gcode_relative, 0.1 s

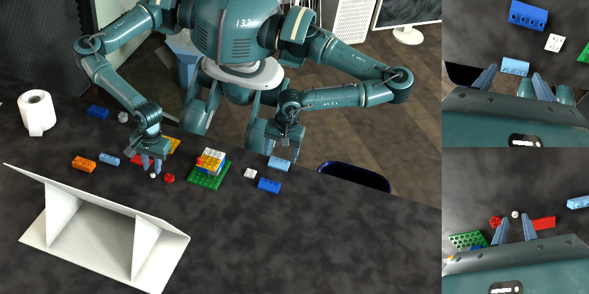R 474 -74 39, 0 0 -100, 1 -100 0, 28. L 274 265 50, 1 0 -100, 1 -100 0, 76. Base. Camera 1390 462 1169, -67 -24 -70, -37 93 4

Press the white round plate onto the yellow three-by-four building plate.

T1 G91 G1 X0.0 Y-0.2 Z-5.3
